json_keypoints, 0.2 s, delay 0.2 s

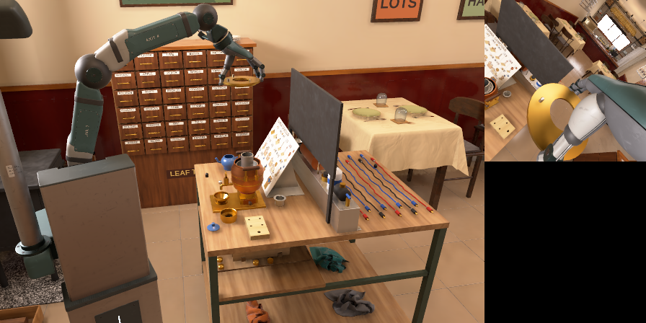R 4 -527 663, 1 -2 -100, -15 -99 2, 96, tips 16 -20 118, 21 114 120, 5 114 119. Base. Camera -1110 80 974, 79 -43 -43, -48 -88 -1
{"arm": {"points": [2.5, -524.4, 783.0, 12.7, -469.6, 661.9, -5.2, -584.2, 664.1], "thumb": [15.6, -20.2, 118.3], "index": [21.3, 114.4, 119.6], "middle": [4.7, 114.5, 119.4]}, "base": [0.0, 0.0, 0.000]}

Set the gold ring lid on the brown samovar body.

{"arm": {"points": [2.5, -524.4, 782.9, 12.7, -469.6, 661.8, -5.2, -584.2, 664.0], "thumb": [15.6, -2.6, 123.2], "index": [20.2, 97.1, 124.5], "middle": [5.2, 113.1, 120.0]}, "base": [68.6, -6.6, -0.200]}
